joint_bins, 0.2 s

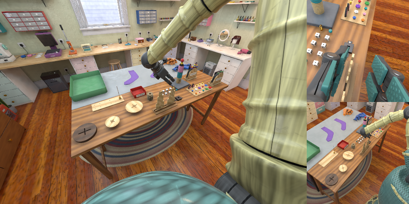R joints 149 15 18 112 -77 -68 -43, 721 -326 289, 18 -67 -72, -98 -21 -5, 39. Torso joints 591. Base. Camera 130 -25 666, 71 -22 -67, -30 -95 0

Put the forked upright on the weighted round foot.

122 144 131 126 137 137 113 90 128 128 128 128
